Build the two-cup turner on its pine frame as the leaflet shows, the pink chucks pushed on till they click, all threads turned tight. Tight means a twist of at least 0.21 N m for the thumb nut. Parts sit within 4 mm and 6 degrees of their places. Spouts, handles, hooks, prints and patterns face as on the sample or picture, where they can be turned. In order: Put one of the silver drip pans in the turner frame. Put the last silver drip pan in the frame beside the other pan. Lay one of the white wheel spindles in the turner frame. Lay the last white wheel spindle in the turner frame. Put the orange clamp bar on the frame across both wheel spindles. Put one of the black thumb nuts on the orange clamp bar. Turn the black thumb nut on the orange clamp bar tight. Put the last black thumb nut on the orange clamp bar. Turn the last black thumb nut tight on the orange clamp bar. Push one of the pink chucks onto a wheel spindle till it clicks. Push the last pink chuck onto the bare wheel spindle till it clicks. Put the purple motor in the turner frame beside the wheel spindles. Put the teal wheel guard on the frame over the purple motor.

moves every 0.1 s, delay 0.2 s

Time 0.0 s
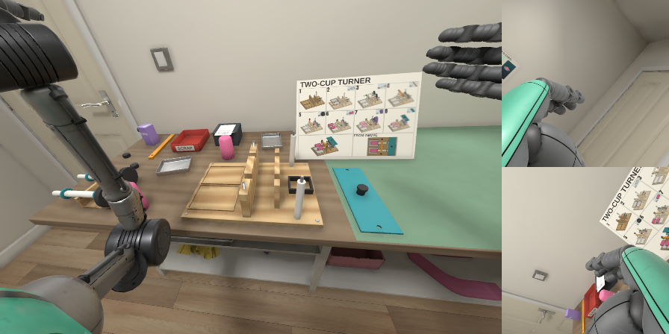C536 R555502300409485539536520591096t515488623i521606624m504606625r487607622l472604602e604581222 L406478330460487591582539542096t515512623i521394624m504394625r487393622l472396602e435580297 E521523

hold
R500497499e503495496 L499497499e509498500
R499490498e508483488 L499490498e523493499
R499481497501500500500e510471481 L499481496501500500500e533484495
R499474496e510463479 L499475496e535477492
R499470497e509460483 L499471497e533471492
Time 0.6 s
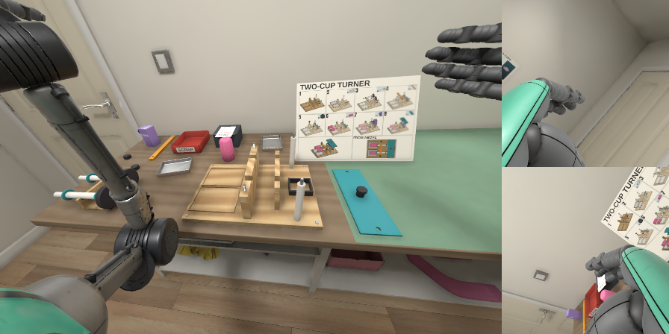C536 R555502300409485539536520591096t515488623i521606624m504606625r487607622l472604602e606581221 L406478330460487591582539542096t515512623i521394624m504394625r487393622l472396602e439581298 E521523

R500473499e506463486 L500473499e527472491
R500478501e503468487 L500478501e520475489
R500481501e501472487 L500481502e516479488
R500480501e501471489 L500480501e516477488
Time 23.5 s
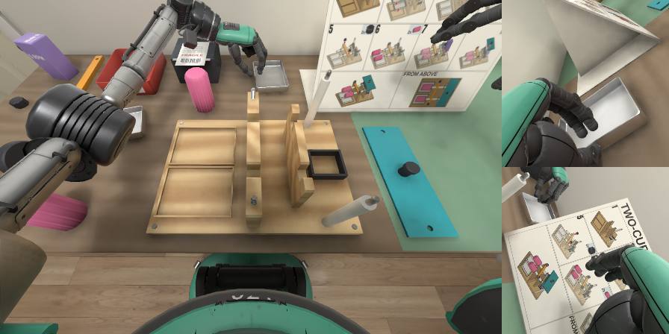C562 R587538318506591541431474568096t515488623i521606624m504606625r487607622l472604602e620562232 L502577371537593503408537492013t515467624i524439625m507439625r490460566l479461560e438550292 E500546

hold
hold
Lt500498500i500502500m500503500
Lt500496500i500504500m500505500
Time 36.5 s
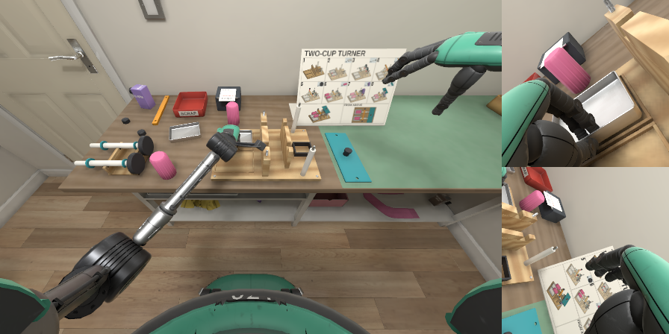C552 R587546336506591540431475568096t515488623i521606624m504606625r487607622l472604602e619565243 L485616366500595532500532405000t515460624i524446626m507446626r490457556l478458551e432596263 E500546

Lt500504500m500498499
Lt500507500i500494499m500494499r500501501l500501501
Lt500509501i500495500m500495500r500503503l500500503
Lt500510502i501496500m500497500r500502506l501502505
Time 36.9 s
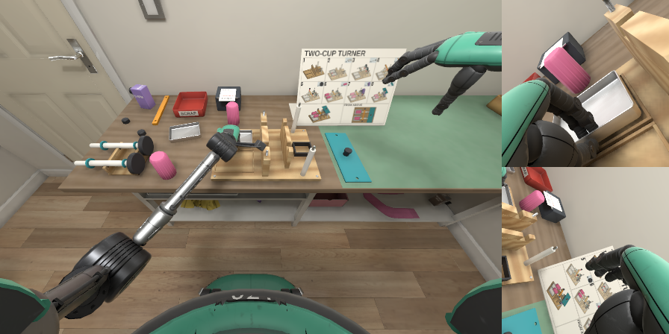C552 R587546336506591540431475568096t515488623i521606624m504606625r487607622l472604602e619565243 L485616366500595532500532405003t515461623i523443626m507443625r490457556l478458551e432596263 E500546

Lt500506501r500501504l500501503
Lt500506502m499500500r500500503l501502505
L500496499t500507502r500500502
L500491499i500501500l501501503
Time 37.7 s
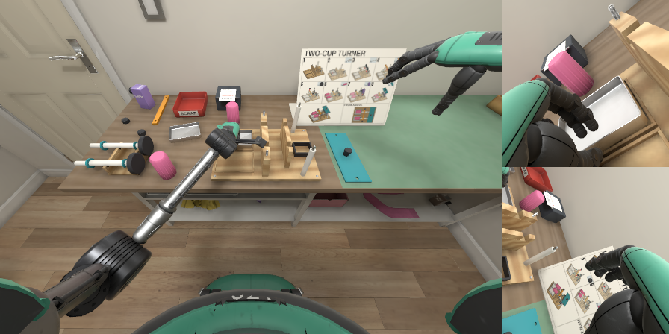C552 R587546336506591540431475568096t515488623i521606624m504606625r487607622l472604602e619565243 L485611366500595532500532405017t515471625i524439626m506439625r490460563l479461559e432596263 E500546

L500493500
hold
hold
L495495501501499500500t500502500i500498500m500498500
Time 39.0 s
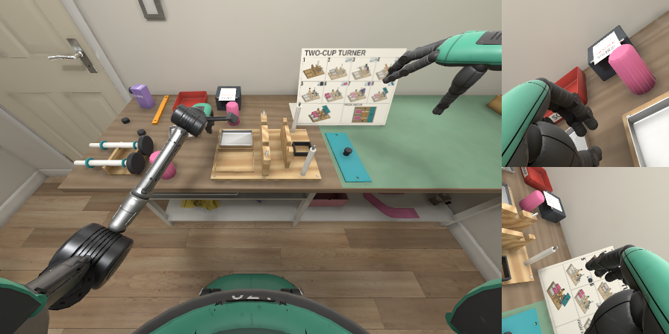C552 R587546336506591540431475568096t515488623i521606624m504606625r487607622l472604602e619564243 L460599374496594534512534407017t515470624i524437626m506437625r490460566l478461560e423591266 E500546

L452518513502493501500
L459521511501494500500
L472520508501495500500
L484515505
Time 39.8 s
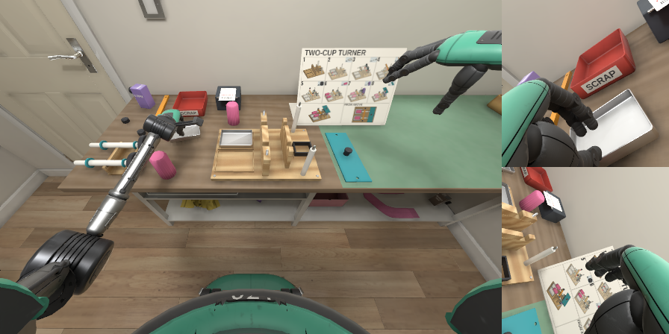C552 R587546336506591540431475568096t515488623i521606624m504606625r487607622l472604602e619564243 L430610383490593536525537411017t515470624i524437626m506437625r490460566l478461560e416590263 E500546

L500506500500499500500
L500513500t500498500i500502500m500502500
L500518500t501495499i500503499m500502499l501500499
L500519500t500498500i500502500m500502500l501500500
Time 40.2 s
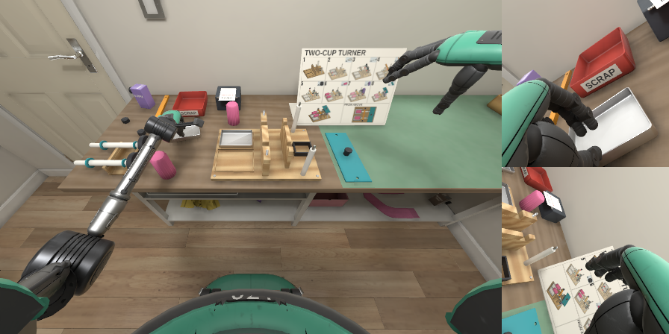C552 R587546336506591540431475568096t515488623i521606624m504606625r487607622l472604602e619564243 L430612383490593536525537411017t515470624i524437626m506437625r490460566l478461560e416590263 E500546

L500518500t500497499i500502499m500501499
L501514500t500501500i500499500m500501500
L500508500e499499500
Lt500502501
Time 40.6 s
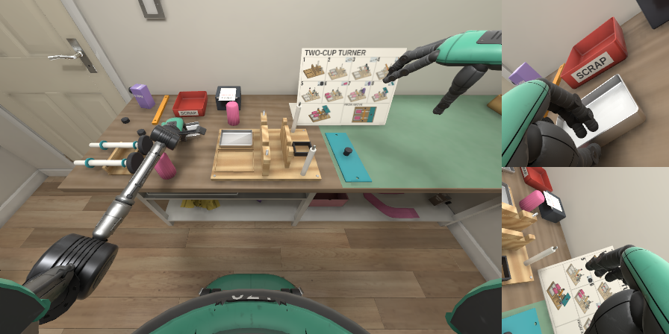C552 R587546336506591540431475568096t515488623i521606624m504606625r487607622l472604602e619564243 L430620383490593536525537411011t515466624i524440625m506439625r490460566l479461560e418592262 E500546

hold
L500502500t500502501i500502500m500502500
Lt500499501i500504500m500504500
Lt500498501
Lt500498501i500504501m500504501
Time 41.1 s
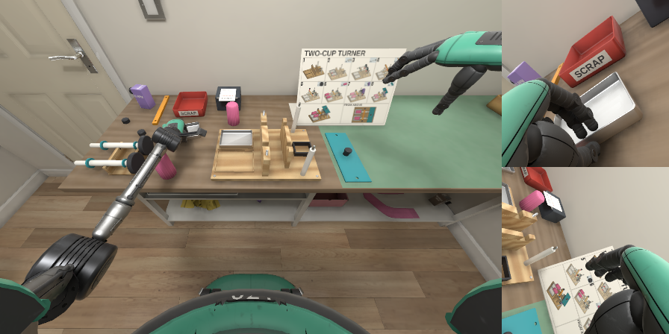C552 R587546336506591541431475568096t515488623i521606624m504606625r487607622l472604602e619565243 L430620383490593536525538411009t515464624i524440625m506440625r490460566l479461560e417592262 E500546

Lt500497500i500504500m500504500
Lt500497500i500505500m500505500
Lt500501500m500501499
Lt500496499i499503499m500502499l500500499
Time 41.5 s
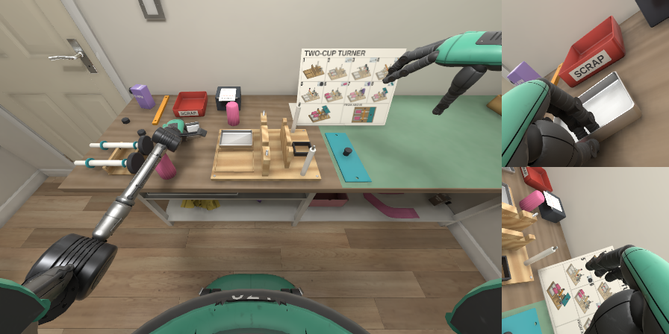C552 R587546336506591541431475568096t515488623i521606624m504606625r487607622l472604602e619565243 L430621383490593536525538411002t515461624i524444626m506445626r490460566l479461560e417592262 E500546

Lt501492497i498504498m500504497r500500497l500500497
Lt501489496i498505497m500505497
Li499505498r500500497
Li499506498m500506498r500500497l501499497
Lt501491497
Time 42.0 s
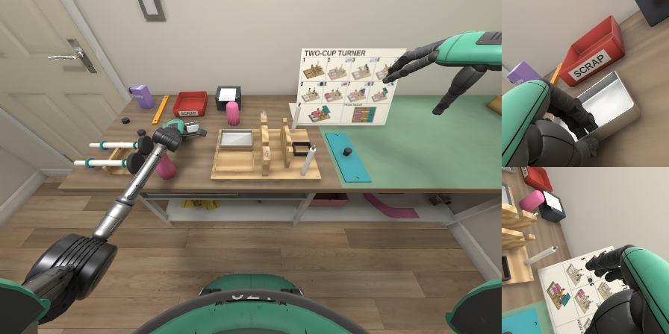C552 R587546336506591540431475568096t515488623i521606624m504606625r487607622l472604602e619565243 L430621383490593536525537411000t515459623i523445625m506445625r490460563l479461557e417592262 E500546

Lm499506498r500500497
Lr500500497l500500498
L500500500
L499494500r500499497l500500498
L501487499
L507477496500502500500
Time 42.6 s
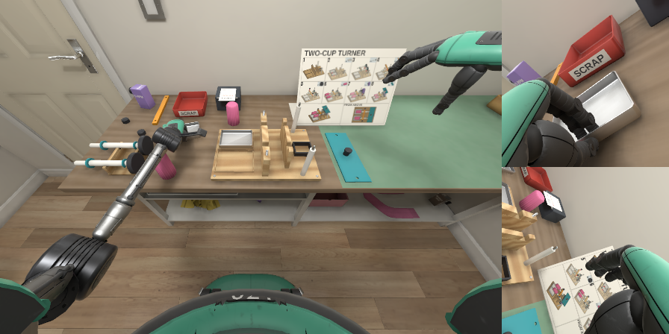C552 R587546336506591540431475568096t515488623i521606624m504606625r487607622l472604602e619565243 L430621383490593536525537411000t515459624i524446625m506445625r490460559l479460553e417592262 E500546

L516471490500503500500r499499499l500499499
L527472481500504501500
L536477472500505500500
L540483467500506500500r500498499l500499499
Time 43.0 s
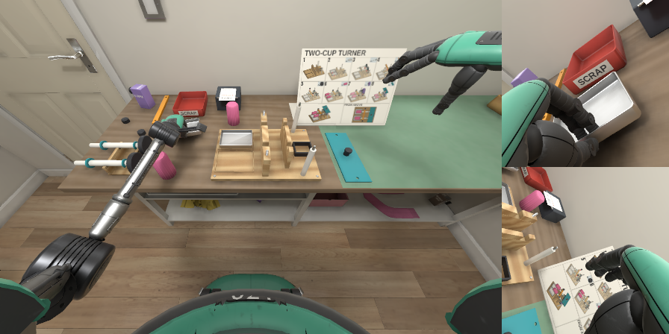C552 R587546336506591540431475568096t515488623i521606624m504606625r487607622l472604602e619564243 L433613381491593536523537410000t515460624i523446625m506446625r490459557l479460552e416591261 E500546

L541487466500506500500
L542492465500506500500e503507487
L542494465500506500500
L543498464499506500500
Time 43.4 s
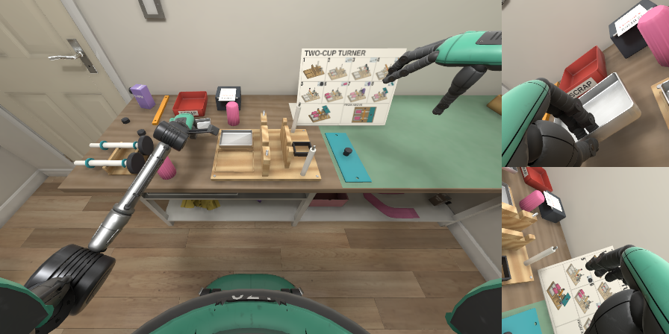C552 R587546336506591540431475568096t515488623i521606624m504606625r487607622l472604602e619565243 L449605368493593537516537409000t515460624i523446625m506446625r490457556l478458551e417594256 E500546

L543500464499506500500
L542503464500506500500
L541506465500506500500
L538511468500505500500
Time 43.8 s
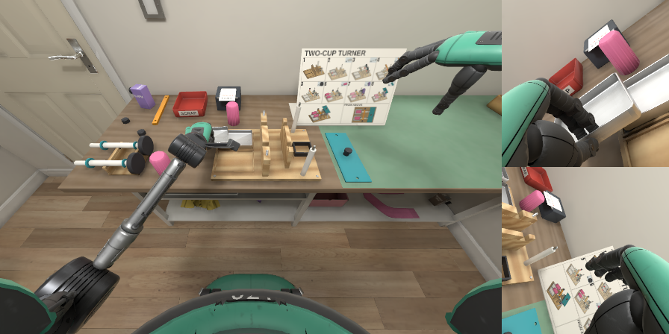C552 R587546336506591540431475568096t515488623i521606624m504606625r487607622l472604602e619564243 L466604354496593537509537408000t515460624i523446625m506446625r490457556l478458551e420598251 E500546

L533515473500504500500
L522516482499504500500e503503490
L511513491e498501494
L503508497
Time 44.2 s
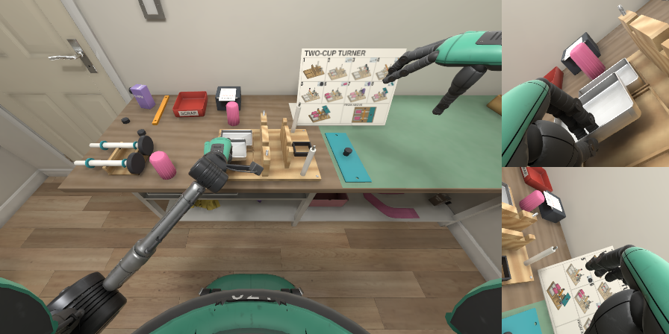C552 R587546336506591540431475568096t515488623i521606624m504606625r487607622l472604602e619565243 L482608341498593538502538407000t515460624i523446625m506446625r490457556l478458551e425601244 E500546

hold
hold
hold
L501501499498501499500
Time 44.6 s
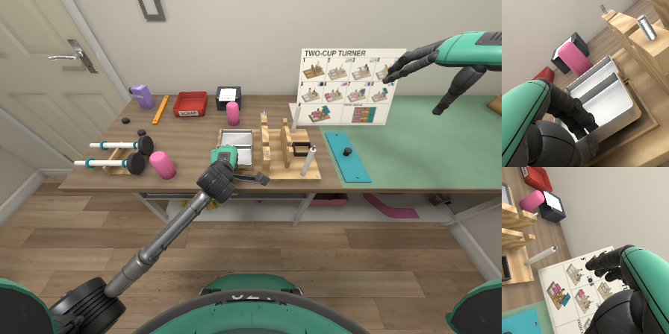C552 R587546336506591540431475568096t515488623i521606624m504606625r487607622l472604602e619565243 L485612338499593537500537407000t515460624i523446625m506446626r490457556l478458551e425602242 E500546

L501502499495501500500
L501504499496501500500
L500505500
L500505501
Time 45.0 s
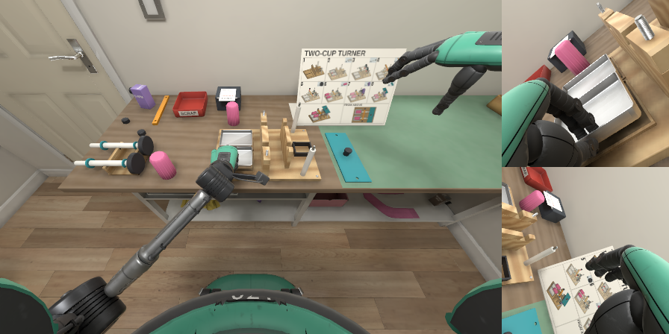C552 R587546336506591540431475568096t515488623i521606624m504606625r487607622l472604602e619565243 L485612338500594534499534406000t515460624i523446625m506446625r490457556l478458551e425602243 E500546

L499503502502500500500
L500503501504500500500
L500504499504500500500
L500504498504500500500
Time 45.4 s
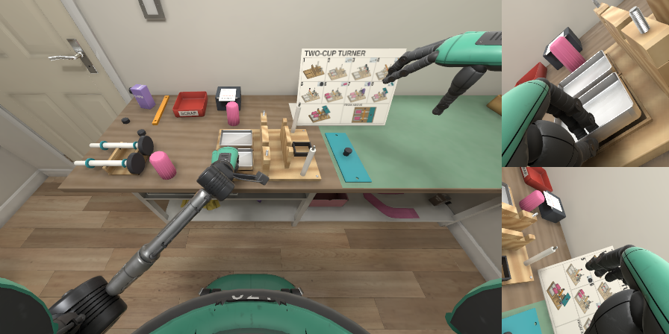C552 R587546336506591540431475568096t515488623i521606624m504606625r487607622l472604602e619565243 L485614338500594533499533406000t515460624i523446625m506446626r490457556l478458551e425602243 E500546

L500503498504500500500
hold
hold
hold
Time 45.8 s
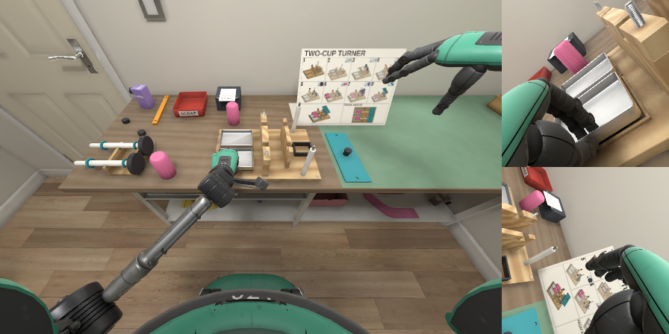C552 R587546336506591541431475568096t515488623i521606624m504606625r487607622l472604602e619565243 L485615338500592539499539408000t515459624i524446625m506446626r490457556l478458551e424602240 E500546

Lt500496499i500503499m500503498
Lt500499500i500501500m500501500
Lt500501500i500499500m500499500
Lt500502500i499499500m500499500
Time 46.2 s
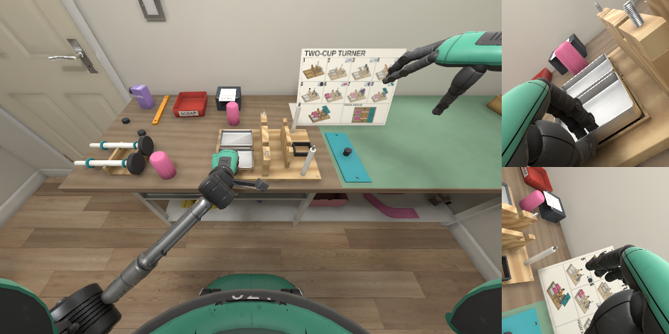C552 R587546336506591540431475568096t515488623i521606624m504606625r487607622l472604602e619565243 L485615338500592539499539408000t515459623i524445626m506445626r490457556l478458551e424602240 E500546

Lt500503500i499498499m500498499
Lt500504500i500498499m500498499
Lt500507500i500496499m500496499
Lt500508501
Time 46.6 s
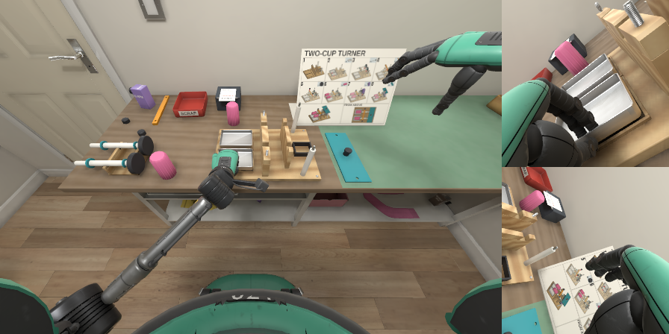C552 R587546336506591540431475568096t515488623i521606624m504606625r487607622l472604602e619565243 L485616338500592539499539408002t515459623i523443626m506443626r490457556l478458551e424602240 E500546

L500501500t500509501m500498500
Lt500507502i500499501r500501501l500500501
L500497500t500501501r500502503l501502502
L500493500t500500501
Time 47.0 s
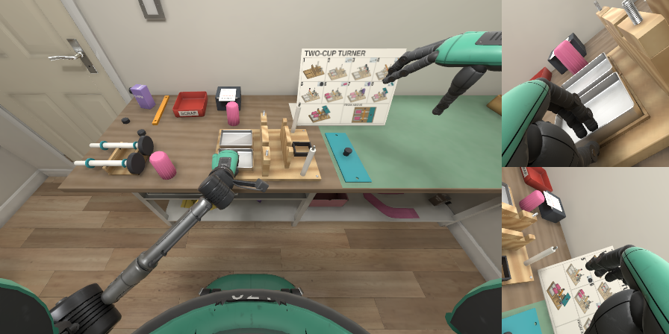C552 R587546336506591540431475568096t515488623i521606624m504606625r487607622l472604602e619565243 L485616338500592539499539408012t515466623i523439625m506439625r490457556l478458551e424602240 E500546

L500486500r500500503l501502502
L500479500r500500503l500501503
L500478500r500500504l500501503
L500482500l500501503
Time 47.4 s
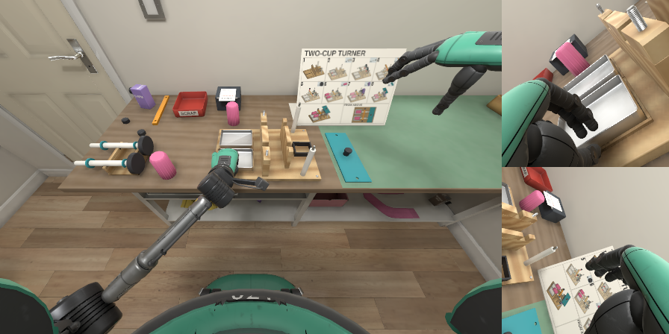C552 R587546336506591540431475568096t515488623i521606624m504606625r487607622l472604602e619565243 L485613338500592539499539408013t515467624i523439626m506439625r490459559l479460553e424602241 E500546

L500489500r500500503l501501503
hold
Lr500500502
Lr500500502l500500501
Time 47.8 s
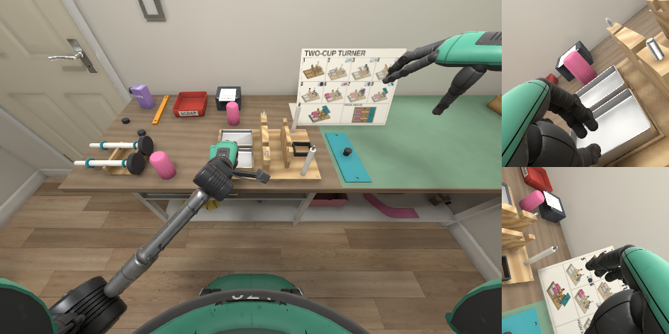C552 R587546336506591540431475568096t515488623i521606624m504606625r487607622l472604602e619565243 L485606338500592539499539408013t515467624i523439626m506439625r490459563l479462557e425602243 E500546

hold
L497497501t500506500i500495499m500495500r500501501l500499501
L493492502t500512500i500489499m500489500r500501501
L484486503499500500500t500512500i500489500m500488500l500499501e488495506
L471480504i500492500m500492500
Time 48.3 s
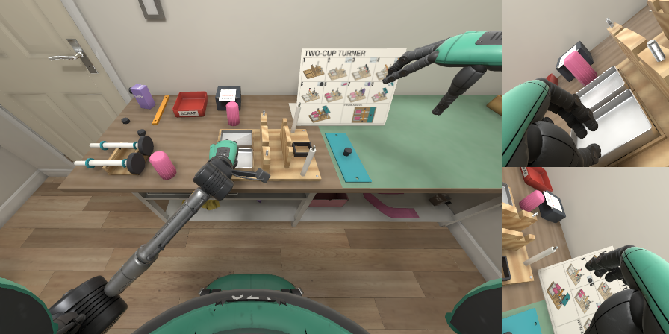C552 R587546336506591540431475568096t515488623i521606624m504606625r487607622l472604602e619565243 L485606338500592539499539408014t515467624i523438626m506438625r490459565l479462559e425601243 E500546

L459478505498500500500
L451479504498500500500
L447482503498500500500
L446485502498500500500
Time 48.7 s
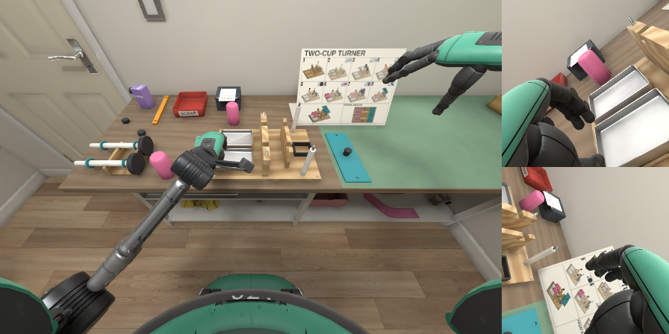C552 R587546336506591540431475568096t515488623i521606624m504606625r487607622l472604602e619565243 L474599340500593537499537407037t515479624i523427625m506427625r490460566l479461560e418599245 E500546

L445489502498500500500
L444492502498500500500
L444493502498500500500
L444494501497500501500
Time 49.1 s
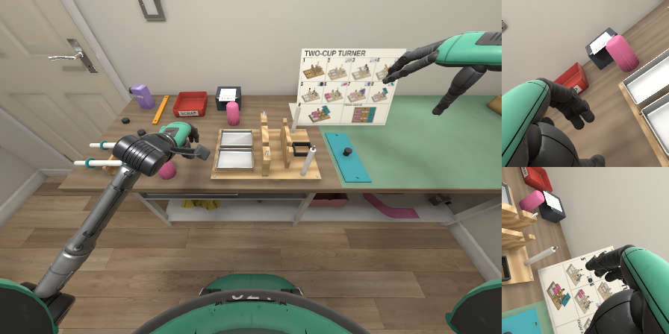C552 R587546336506591540431475568096t515488623i521606624m504606625r487607622l472604602e619565243 L452593341500594535499535406037t515479624i523427625m506427625r490460566l479461560e404593240 E500546

L444497501e474478482
L444499501498500500500
L444502501498500500500
L443503501498500500500
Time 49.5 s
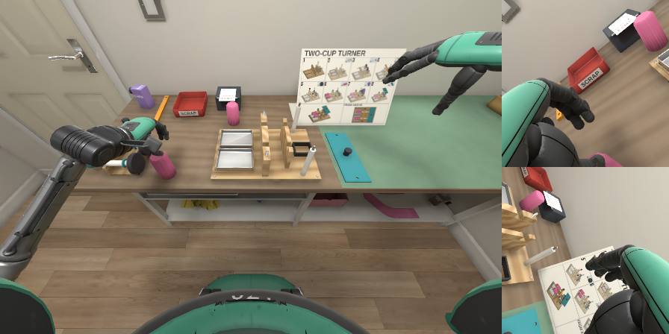C552 R587546336506591540431475568096t515488623i521606624m504606625r487607622l472604602e619565243 L429590341500595532499532405037t515479624i523427625m506427625r490460566l479461560e393584233 E500546

L444506501498499500500
L444509500497499500500
L448514500
L453519501498500501500
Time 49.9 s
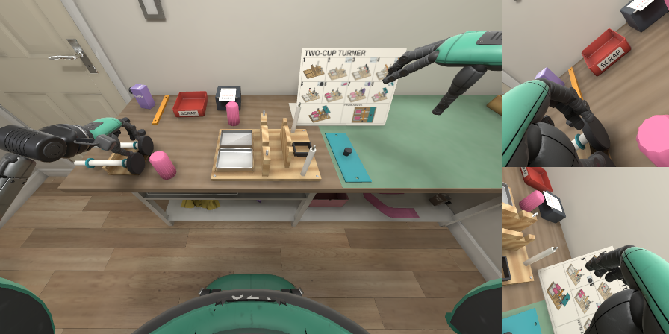C552 R587546336506591541431475568096t515488623i521606624m504606625r487607622l472604602e619565243 L406592342501596529499529404037t515479624i523427625m506427625r490460566l479461560e387578226 E500546

L464520501
L477517501499500500500
L490511500
L497505500
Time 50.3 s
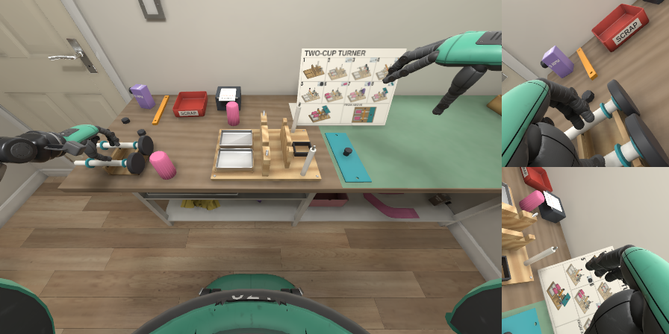C552 R587546336506591540431475568096t515488623i521606624m504606625r487607622l472604602e619565243 L386599342500596526499526404037t515479624i523427625m506427625r490460566l479461560e385575224 E500546

hold
hold
hold
L500504500
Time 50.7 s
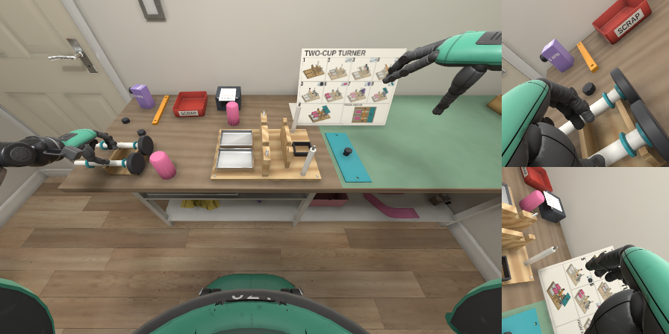C552 R587546336506591540431475568096t515488623i521606624m504606625r487607622l472604602e619565243 L383602342501597526499526403037t515479624i523427625m506427625r490460566l479461560e385575223 E500546

L501509500t500497500i500502500m500503500
L501514500499499501500t500496500i500501500m500501500
L500516500t501490499i500504500m500504499r500500498l500500498
L500516500t500499500i500499500m500501500r499500500l501500500
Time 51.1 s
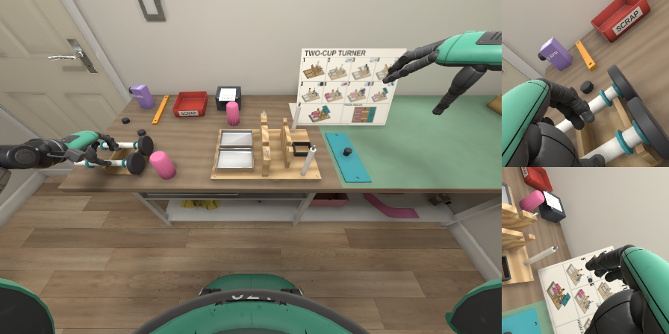C552 R587546336506591540431475568096t515488623i521606624m504606625r487607622l472604602e619565243 L384604342500597526499526403035t515478624i523428625m506428625r490460566l479461560e386576223 E500546

L500515499t501493499i500504500m500505499r500500499l500500499
L500513499t500504500i500500501m500500501r500500501l500500501
L500511500i500501500
hold
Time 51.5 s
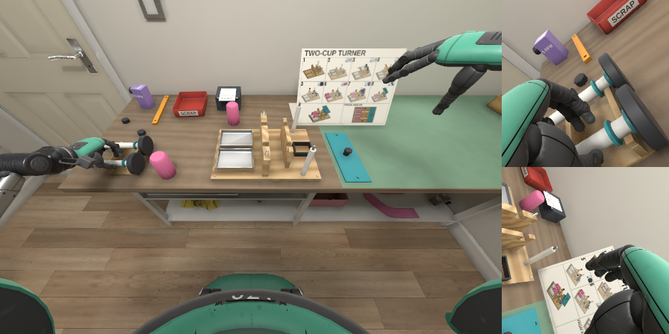C552 R587546336506591540431475568096t515488623i521606624m504606625r487607622l472604602e619565243 L384611342500597525500525403027t515472624i523430625m506431625r490460565l479461559e387578223 E500546

L500501500t500502501m500499500
hold
Lt500496500i500504500m500506499
Lt500495500m500505500
Lt500495500i500504500m500505500
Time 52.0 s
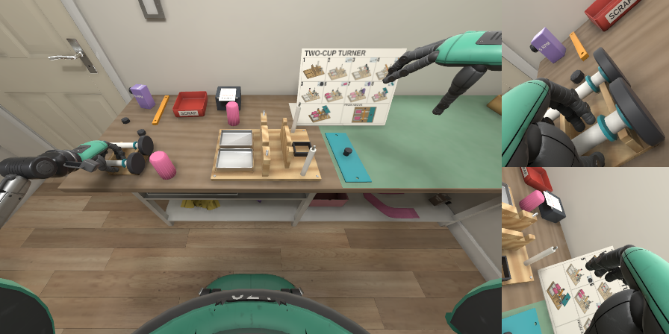C552 R587546336506591540431475568096t515488623i521606624m504606625r487607622l472604602e619565243 L384613342499597525500525403031t515476625i523430625m506430625r490460566l478461559e388578223 E500546

Lt500496500i500504500m500505500
Lt500496500i500504500m500505500
Lt500496500i500504500m500505500
Lt500501500i500504500m500499500
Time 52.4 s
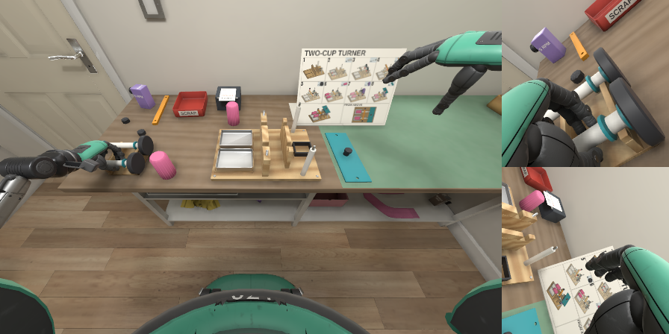C552 R587546336506591540431475568096t515488623i521606624m504606625r487607622l472604602e619565243 L384613342499597525500525403020t515471624i523435625m506437625r490460566l478461559e388578223 E500546

L500500500i500502500
Lt500491498i500503499m500505498r500500499
Lt501482495i499505498m500509497r500500497l501500497
Lt502477493i499508497m499511496
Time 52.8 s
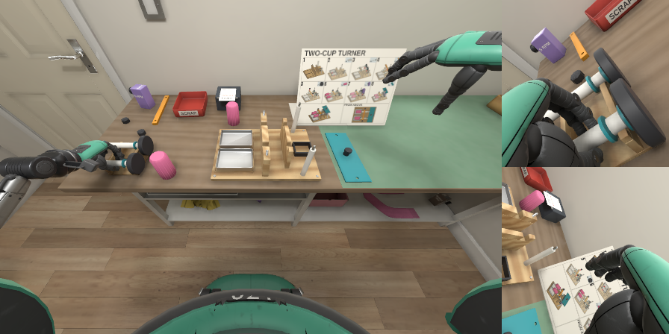C552 R587546336506591540431475568096t515488623i521606624m504606625r487607622l472604602e619565243 L384613342499597525500525403020t515472625i524438626m506437626r490460566l478461559e388578223 E500546

Lt502479493m499510496r500500497
Li499509497m499511495r500500497l501500498
Ll501500498
Lr500500497l500500498
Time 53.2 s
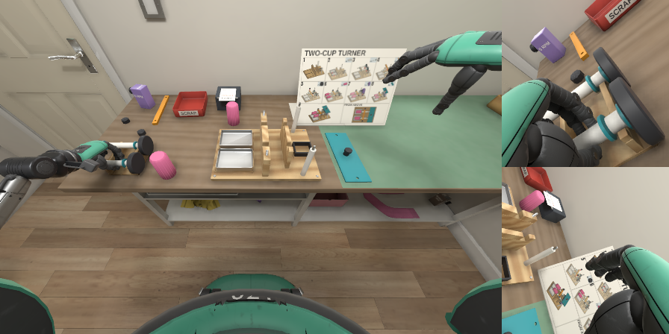C552 R587546336506591540431475568096t515488623i521606624m504606625r487607622l472604602e619565243 L384613342499597525500525403015t515468624i524438625m506438625r490460562l479461556e388578223 E500546

Li498509497m500511496r500500497l500500498
hold
L500496500r500499497l500499498
L500490500
L500481500
